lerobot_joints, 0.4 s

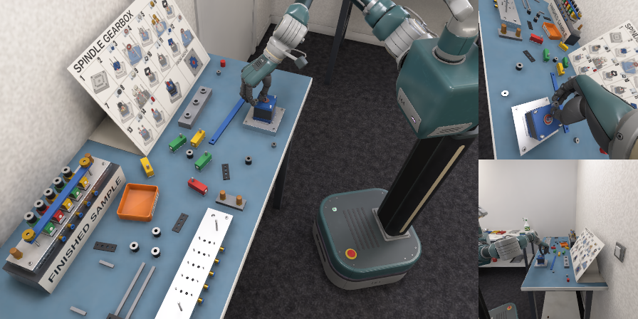R joints 124 56 -119 120 -103 57 -125, 515 -138 107, -2 0 -100, 97 26 -2, 12, tips 15 33 124, 24 60 126, 6 60 125, -10 40 66, -21 38 60. Torso joints 602. Base. Camera 713 699 915, -11 -60 -79, -99 17 0
{"j1.pos": 123.9, "j2.pos": 55.7, "j3.pos": -118.9, "j4.pos": 120.1, "j5.pos": -102.7, "j6.pos": 56.6, "j7.pos": -125.5, "grip.pos": 12, "thumb_x.pos": 15.3, "thumb_y.pos": 32.9, "thumb_z.pos": 124.0, "index_x.pos": 23.6, "index_y.pos": 60.1, "index_z.pos": 126.0, "middle_x.pos": 6.2, "middle_y.pos": 59.8, "middle_z.pos": 125.3, "ring_x.pos": -9.6, "ring_y.pos": 39.7, "ring_z.pos": 66.3, "little_x.pos": -21.2, "little_y.pos": 38.4, "little_z.pos": 59.7, "t1.pos": 601.7, "forward.pos": 0.0, "left.pos": 0.0, "turn_left.pos": 0.0}

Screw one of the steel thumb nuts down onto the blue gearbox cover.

{"j1.pos": 122.1, "j2.pos": 58.3, "j3.pos": -117.8, "j4.pos": 117.4, "j5.pos": -94.9, "j6.pos": 50.7, "j7.pos": -144.7, "grip.pos": 7, "thumb_x.pos": 15.3, "thumb_y.pos": 36.6, "thumb_z.pos": 123.4, "index_x.pos": 23.8, "index_y.pos": 57.5, "index_z.pos": 124.7, "middle_x.pos": 6.2, "middle_y.pos": 56.3, "middle_z.pos": 124.3, "ring_x.pos": -9.6, "ring_y.pos": 40.7, "ring_z.pos": 65.3, "little_x.pos": -21.2, "little_y.pos": 39.5, "little_z.pos": 59.6, "t1.pos": 601.8, "forward.pos": 0.0, "left.pos": 0.0, "turn_left.pos": 0.0}
